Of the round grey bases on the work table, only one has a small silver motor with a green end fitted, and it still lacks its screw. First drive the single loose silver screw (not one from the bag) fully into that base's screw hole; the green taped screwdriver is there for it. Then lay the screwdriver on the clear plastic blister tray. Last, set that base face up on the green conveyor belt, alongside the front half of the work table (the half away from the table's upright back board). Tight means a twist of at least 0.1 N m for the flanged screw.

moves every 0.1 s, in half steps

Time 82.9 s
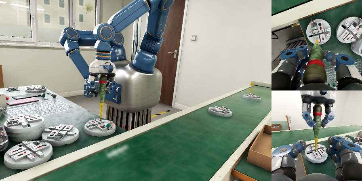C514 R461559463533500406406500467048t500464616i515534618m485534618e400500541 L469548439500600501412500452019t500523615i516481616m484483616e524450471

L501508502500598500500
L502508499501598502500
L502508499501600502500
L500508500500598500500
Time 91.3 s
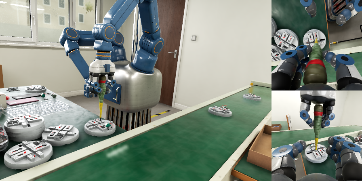C514 R461559462533500406406500467048t500464616i515534618m485534618e400500541 L469548439500600500579500561019t500523615i516481616m484483616e506440482

Lt501492497i489509495m510505497
Lt501492496
Lt501492496
L500498500t501492496
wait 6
L498500501
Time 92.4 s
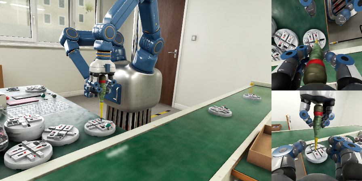C514 R461559462533500406406500467048t500464616i515534618m485534618e400500541 L469548439500600500579500561019t500524615i516481617m484482616e506440482

L498502501
hold
Lt501491496i488510494
L502502501t501492496i489510494
Lt501490495i488511493m510506496
Lt501489494i488512492m510507495
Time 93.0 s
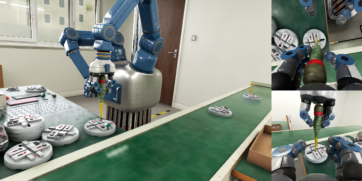C514 R461559462533500406406500467048t500464616i515534618m485534618e400500541 L469548439500600500579500561019t500523615i516481616m484482616e506440482

L500502500t501487494i488513492m510509495
Lt501488494
Lt501488494
Lt501488494m511509495
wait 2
L500500500
L500498500
L501496502t501489495i487512492m511507495
Lt501492497i489509495m510505497
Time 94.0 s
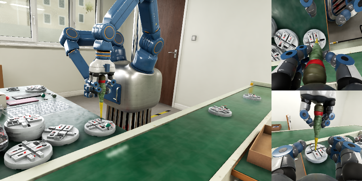C514 R461559462533500406406500467048t500464616i515534618m485534618e400500541 L469547439500600500579500561019t500523615i516481617m484483616e506440482

L500500500t501492497
Lt501492496
L500502500t501492496
L501502502
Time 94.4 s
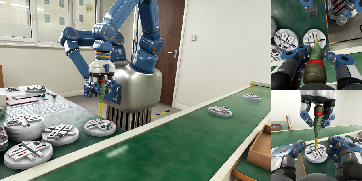C514 R461559462533500406406500467048t500464616i515534618m485534618e400500541 L469548439500600500579500561019t500524615i516481617m484482616e506440481

L502502501
hold
Lt501490495i488511493m510506496
L500502500t501489494i488512492m510507495
Lt501487493i488513491m510509494
Lt501487494
Lt501488494
Lt501488494
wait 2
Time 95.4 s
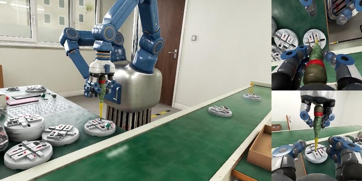C514 R461559462533500406406500467048t500464616i515534618m485534618e400500541 L469548439500600500579500561019t500523615i516481616m484483616e506440481

L501502502500522500500
L501502502500560500500
L502504499500588500500t501488494i487513492m511508495
L502504499500596500500
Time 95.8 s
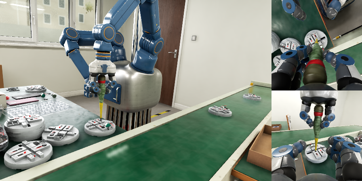C514 R461559462533500406406500467048t500464616i515534618m485534618e400500541 L469548439500600500596500527019t500523615i516481616m484483616e509441480

L502502499500598500500
L500504500500598500500
L500504500500598500500
L502504501499598498500
